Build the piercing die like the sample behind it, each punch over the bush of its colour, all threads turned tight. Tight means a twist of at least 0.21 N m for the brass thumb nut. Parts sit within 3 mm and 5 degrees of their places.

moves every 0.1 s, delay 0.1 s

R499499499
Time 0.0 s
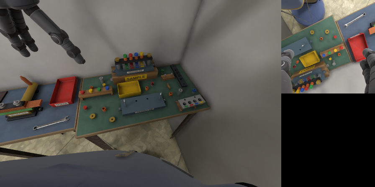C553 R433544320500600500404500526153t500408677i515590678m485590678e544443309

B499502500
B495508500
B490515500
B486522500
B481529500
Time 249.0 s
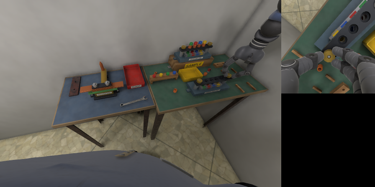C553 R634611368500600501422500563017t500479676i515518677m485518678e677505270

R497499499501520500500e501503500
R497499499501538501500
R497499499500528501500
R498499500500511500500
hold
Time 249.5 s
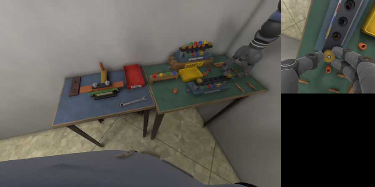C553 R634611368500600501450499587017t500479676i515518677m485519678e677507270

hold
R497500500500520501500e501503500
R497500499500539501500
R497499499500529500500
R498499500500511500500
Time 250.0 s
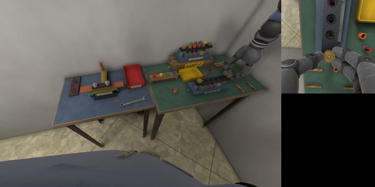C553 R634611368500600501483499598018t500479676i515518677m485520678e678507270

Rm500483493
hold
R499500500501503500500
R498500500501519500500e501502499
R498499500500536500500
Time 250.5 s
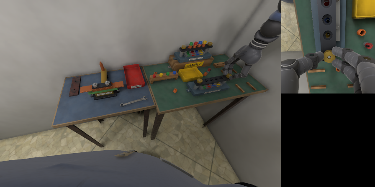C553 R633611368500600501492499600018t500479676i515517677m485521678e678508270

R499499500500530500500i500491497m500481493
hold
R501500499500503500500i500494497m500479492
hold
R500500499500502500500
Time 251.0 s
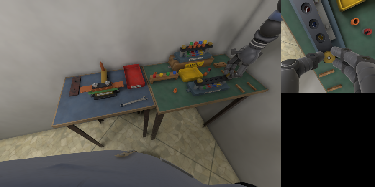C553 R633611368500600501525499597016t500480676i515515677m485522678e678509270

R500500499500517500500
R500499500500535500500e501504501
R500499500500531500500
R500500499500514500500
hold
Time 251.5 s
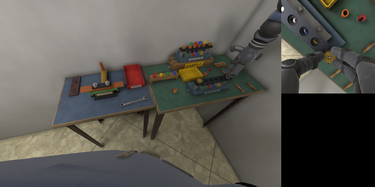C553 R633611368499600501558499581015t500480676i515515676m485522678e679510270

hold
R501500499500501499500t500512495i500497499m500486495
Rt500503499i500499500m500497499e499497500
R501499499t500499500i500501500m500501500
Rt500498500i500503500m500502500
Rt500497500i500504500m500503500
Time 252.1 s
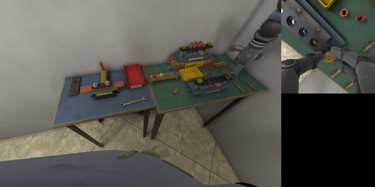C553 R633610368500600501559499581018t500479676i515515676m485523678e678508270

Rt500495500i500508501m500505500
Rt500495500i500511502m500503500
Ri500512502
Ri500509502
Ri500502501
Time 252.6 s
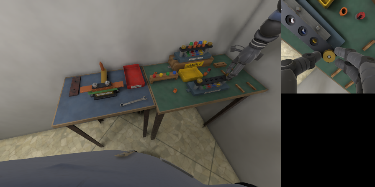C553 R633611368500600501560499580032t500472676i515525678m485527678e678509270

Ri500499500e499497500
hold
R498496499e498493499
R499491499e497488498
R497486502500498500500e494483500
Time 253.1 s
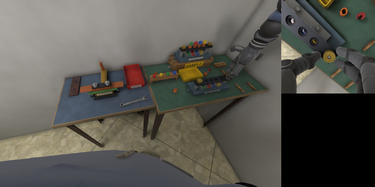C553 R633610368500600501560499580033t500472676i515528678m485527678e677506270

R491484510500492500500e489481508
R485489519500484500500e485485519
R479502528500475499500e482493531
R476516533500468499500e480500538
R475523533500464500500e480504538
